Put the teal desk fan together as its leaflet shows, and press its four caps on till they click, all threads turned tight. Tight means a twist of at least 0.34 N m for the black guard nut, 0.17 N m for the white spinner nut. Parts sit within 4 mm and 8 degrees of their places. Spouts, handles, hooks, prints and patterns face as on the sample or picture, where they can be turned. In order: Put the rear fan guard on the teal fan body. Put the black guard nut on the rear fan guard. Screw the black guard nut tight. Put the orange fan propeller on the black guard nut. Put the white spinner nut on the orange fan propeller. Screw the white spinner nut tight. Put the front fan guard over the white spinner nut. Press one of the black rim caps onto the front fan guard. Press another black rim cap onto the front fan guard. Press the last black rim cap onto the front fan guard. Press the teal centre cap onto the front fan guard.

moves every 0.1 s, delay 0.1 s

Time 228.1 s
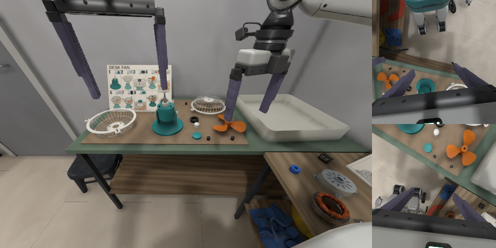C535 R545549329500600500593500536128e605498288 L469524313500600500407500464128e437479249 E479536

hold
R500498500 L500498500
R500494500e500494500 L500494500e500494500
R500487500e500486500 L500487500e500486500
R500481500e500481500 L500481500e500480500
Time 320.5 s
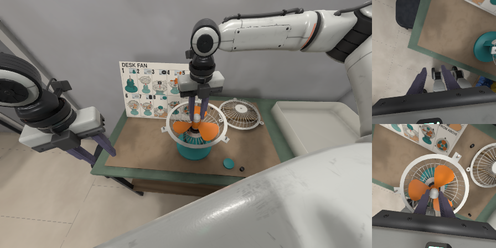C550 R509589329500600500599500515030e583516317 L434590289500600500591500542048e378511239 E479551

R499503501500534499500e498496500
R500503501500534499500
R500503501500534499500
R500503501500534499500
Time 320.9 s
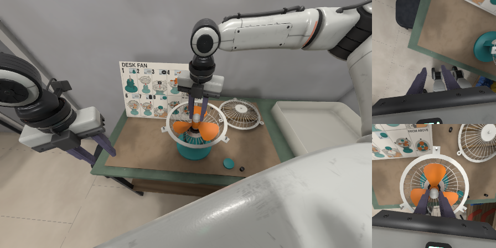C550 R509588329500600500594501465030e583514317 L434590288500600500591500542048e378511239 E479551

R500503501500534500500e497497500
R500500500500499500500
R500500500
hold
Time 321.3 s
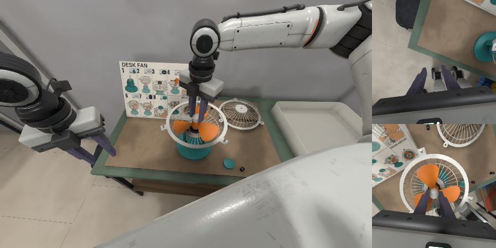C551 R509589329500600501580500440031e583514317 L434590288500600500591500542048e378511239 E479551

hold
hold
R500501500500505500500
R500503500500509500500
R500503500500511500500
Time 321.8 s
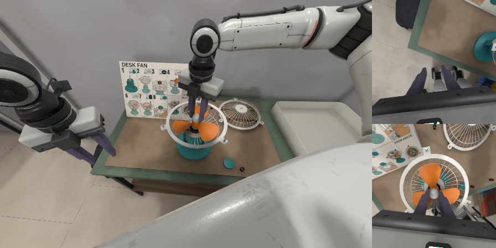C551 R509589329500600501582500443031e583514317 L434590288500600500591500542048e378511239 E479551

R500503500500511500500
R500503500500508500500
hold
hold
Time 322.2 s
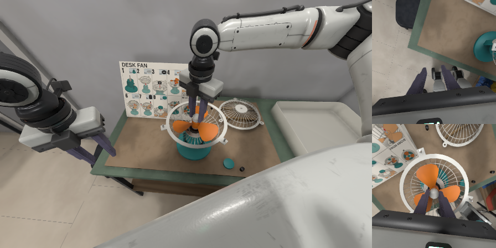C550 R509589329500600501575500434031e582514317 L434590288500600500591500542048e378511239 E479551

R500501500500503500513
R500500500
hold
hold
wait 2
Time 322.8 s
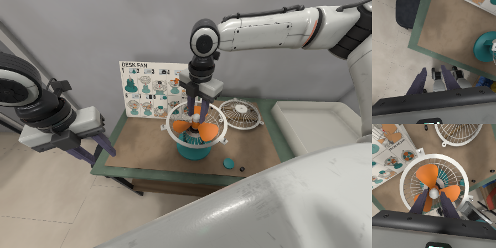C551 R509589329500600501574500432044e582514317 L434590288500600500591500542048e378511239 E479551

hold
hold
R501494501
R502486502500500500481
R509478506
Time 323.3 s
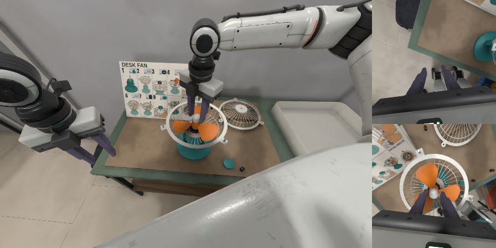C551 R509588329500600501573500432044e583514317 L434590288500600500591500542048e378511238 E479551

R516474511
R527480519
R536490525
R541497529e526506488
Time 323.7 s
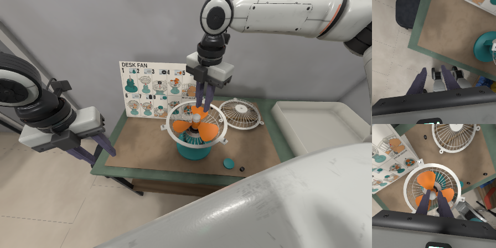C551 R514579332500600501573501432025e588512314 L434590288500600500591500542048e378511239 E479551

R543500530e523505488
R544502530e521505488
R544506531500501500500
R544515531
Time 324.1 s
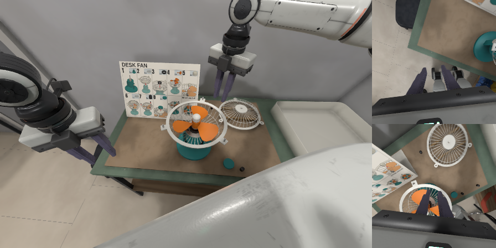C551 R534578347500600500573501432025e599515308 L434590288500600500591500542048e378511239 E479551

R543526530
R543537531
R543545531
R544549530e502514501
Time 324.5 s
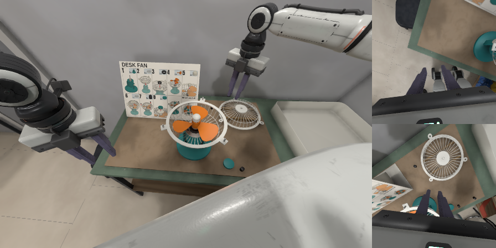C551 R553588360499600500573500431025e605521305 L434590288500600500591500542048e378511239 E479551

R543550530
R539545528
R533539524
R522528517
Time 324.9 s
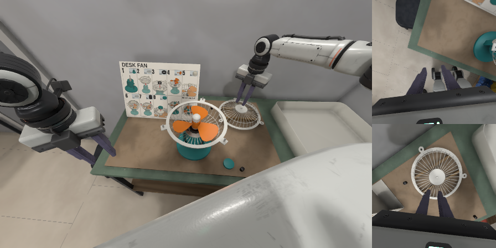C551 R572609373499600499572500431025e604528307 L434590288500600500591500542048e378511238 E479551

R512517511
R504507505
R501501502
hold
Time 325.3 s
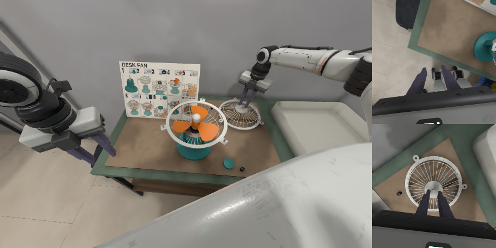C551 R579618378499600500573500431025e602532309 L434590288500600500591500542048e378511238 E479551

hold
R500505502
R500511503499499499500
R500513502
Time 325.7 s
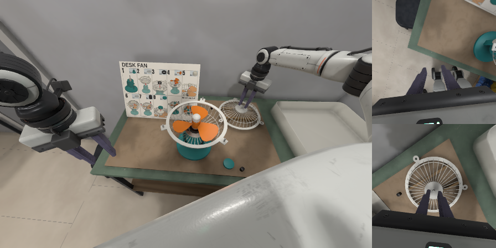C551 R579619379500600500573500431025e602532309 L434590288500600500591500542048e378511239 E479551

R499511501
R500507500
R500502500
hold
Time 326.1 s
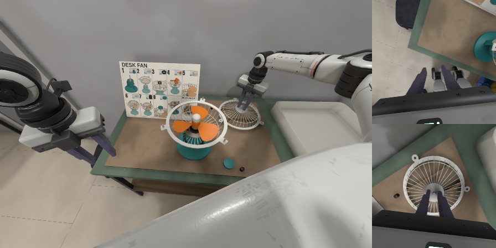C551 R579623379500600499573499432025e599534310 L434590288500600500591500542048e378511239 E479551

R500500500500500500476
hold
hold
hold
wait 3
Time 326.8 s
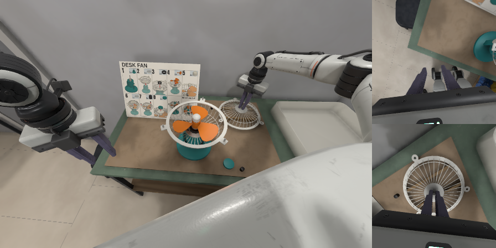C551 R579623379500600499573499432009e599534310 L434590288500600500591500542048e378511239 E479551

hold
R500493500
R500485500
R500471500e505486497 Le500501500
R500458500
R499448500
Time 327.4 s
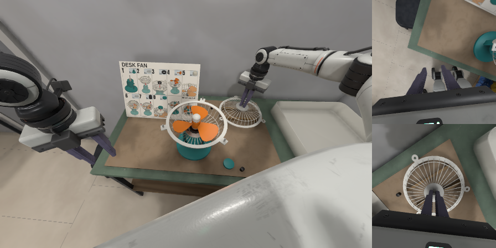C551 R579619379500600499573499432009e601531309 L434590288500600500591500542048e378512238 E479551

R498443499
R493440495500501500500
R484440489500502500500e502477495
R472444481500502500500
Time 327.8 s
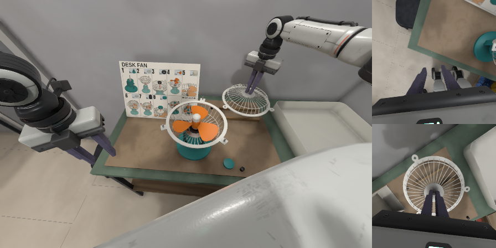C551 R578592378500600500573500431009e603523307 L434590288500600500591500542048e378511238 E479551

R462450474500502500500
R456463469499503500500
R453476466499504501500
R451488465499504501500e495491501
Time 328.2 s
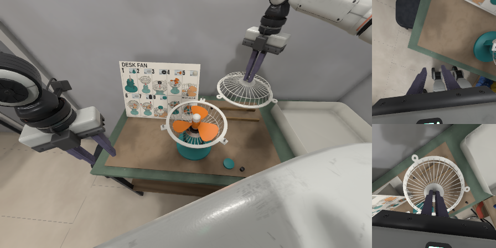C551 R563571368501600500570500429009e603515306 L434590288500600500591500542048e378512239 E479551

R450496465499504501500e491491504
R450500465499503500500e488491506
R450501466499503501500
R450501465499504501500
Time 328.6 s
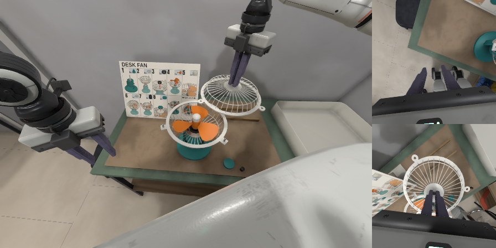C551 R542568352501600500566499425009e600511307 L434590288500600500591500542048e378511239 E479551

R451501465499504501500
R452500466499503501500
R455502469499503501500e473489510
R464509475500503501500
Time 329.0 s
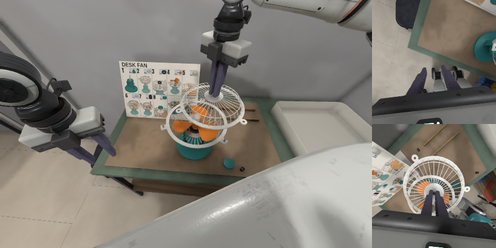C551 R521568337500600499561499421009e591508311 L434590288500600500591500542048e378511239 E479551

R474515482
R486517490499501500500
R494513496
R498507499
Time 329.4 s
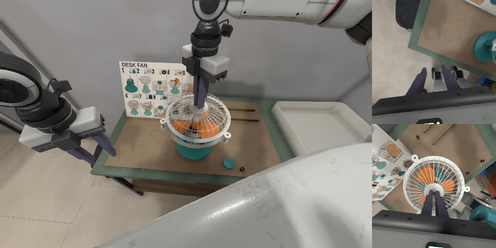C551 R509574329500600499559499419009e583507315 L434590288500600500591500542048e378512239 E479551

hold
hold
hold
R501500500500500501500
R501501500501500501500
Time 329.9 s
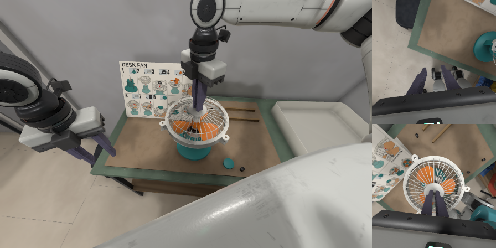C551 R509576329500600499559499419009e582508315 L434590288500600500591500542048e378512239 E479551

R500503500
R500505500
R500505500
R500505500
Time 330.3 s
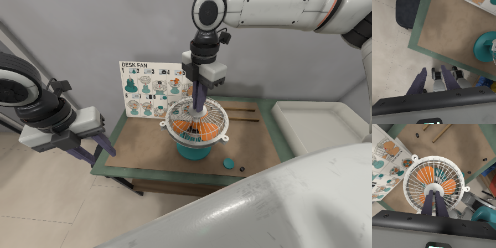C551 R509577329499600500559500419009e583509315 L434590288500600500591500542048e378512239 E479551

R500505500
R500504500
R500504500
R500504500
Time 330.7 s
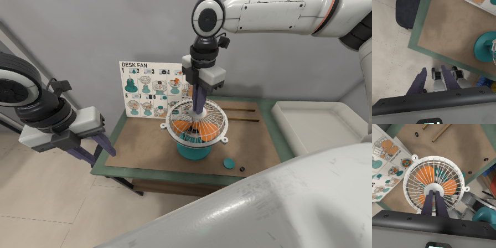C551 R509579329499600499559500419009e583510315 L434590288500600500591500542048e378512239 E479551

hold
R500501500
hold
hold
R500501500500500500515
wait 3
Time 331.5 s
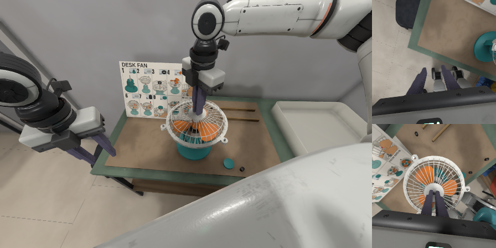C551 R509581329500600499559500419009e583510316 L434590288500600500591500542048e378512239 E479551

hold
hold
hold
hold
R506493499500498501500
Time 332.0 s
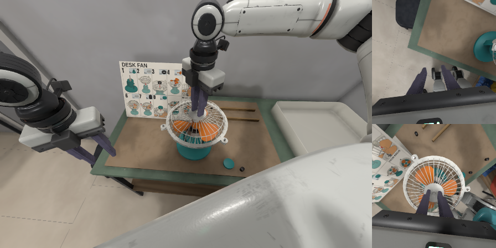C551 R509581329500600499559500419024e583510316 L434590288500600500591500542048e378512239 E479551

R513486499499497501503
R524478497498495502500
R534474495498492503500
R541481491497490503500e540505478
